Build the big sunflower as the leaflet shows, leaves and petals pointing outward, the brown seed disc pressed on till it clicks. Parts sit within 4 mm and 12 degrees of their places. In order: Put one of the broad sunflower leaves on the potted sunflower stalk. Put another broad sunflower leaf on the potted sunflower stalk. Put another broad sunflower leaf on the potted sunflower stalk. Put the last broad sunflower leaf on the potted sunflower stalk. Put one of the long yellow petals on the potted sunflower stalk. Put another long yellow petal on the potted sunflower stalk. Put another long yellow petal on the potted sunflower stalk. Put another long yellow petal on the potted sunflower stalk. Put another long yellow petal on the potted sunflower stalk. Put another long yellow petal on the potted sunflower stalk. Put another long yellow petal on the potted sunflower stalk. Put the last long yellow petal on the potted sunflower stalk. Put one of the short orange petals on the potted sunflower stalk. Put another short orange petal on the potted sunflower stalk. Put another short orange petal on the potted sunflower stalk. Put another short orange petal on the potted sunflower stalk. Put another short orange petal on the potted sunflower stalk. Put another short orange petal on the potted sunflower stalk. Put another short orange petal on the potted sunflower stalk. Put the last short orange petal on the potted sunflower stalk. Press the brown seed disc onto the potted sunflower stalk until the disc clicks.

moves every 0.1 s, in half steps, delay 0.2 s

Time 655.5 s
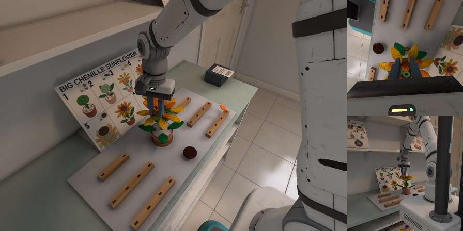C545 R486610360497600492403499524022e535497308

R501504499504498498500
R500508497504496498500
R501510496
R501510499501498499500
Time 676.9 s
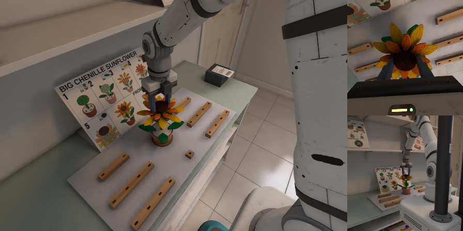C545 R489612373499600501575500566055e535499312

R500506500500476500500
R500508500500486500500
R500512500
R500516500500498500500
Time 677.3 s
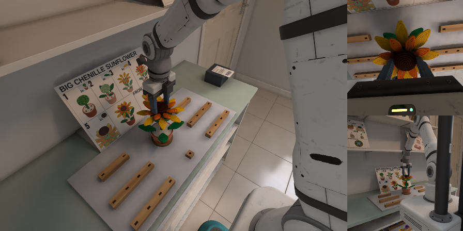C545 R489613373499600501561500579055e534500313

R500520500
R500522500
R500524500
hold
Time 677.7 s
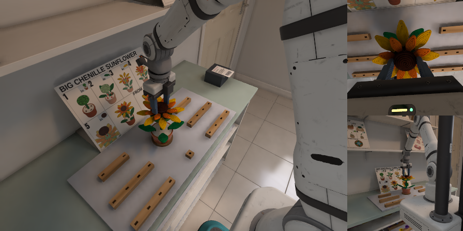C545 R489614373499600501559500581055e534500313

R500526500
R500524500
R500520500
R500516500
R500512500
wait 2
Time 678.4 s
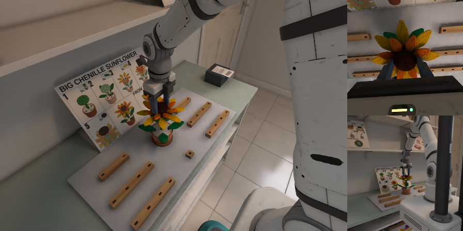C545 R489614373499600501559500581055e534500313

R500508500
R500504500
R500502500
R500500500
hold
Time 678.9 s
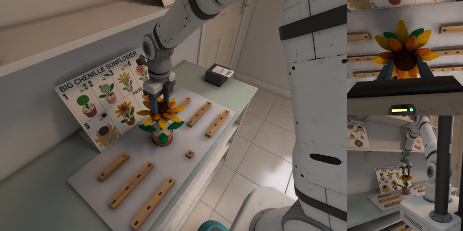C545 R489614373499600501559500581055e534500313

hold
hold
R500498500
hold
hold
R500496500
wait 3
R501500499
hold
hold
R500500500
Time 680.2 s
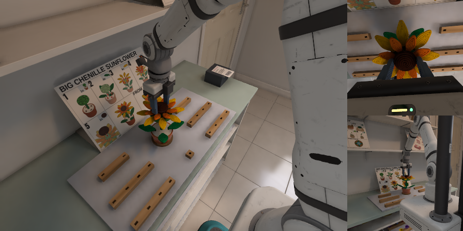C545 R489614373499600501559500580055e534500313

R500500500500500500510
R500500500500500500507
hold
hold
hold
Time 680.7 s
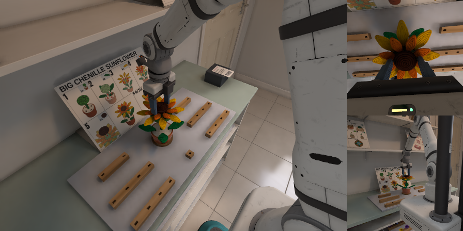C545 R489614373499600501559500580064e534500313

R500496500
R500494500
R500488500
R500482500
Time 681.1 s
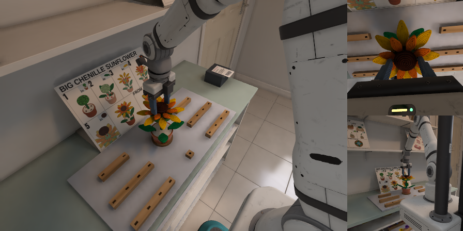C545 R489613373499600501559500580062e534500313

R499472501
R500464500
R508456494
R519452485
